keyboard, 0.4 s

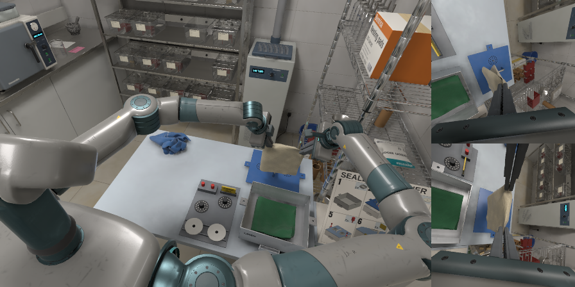R 362 670 695, -13 83 54, 27 -50 83, 4. L 232 670 735, 42 83 37, 26 -50 82, 2. Base. Camera 912, 1 68 74, 100 -2 0

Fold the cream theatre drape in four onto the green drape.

R> a2 L> a2 f1
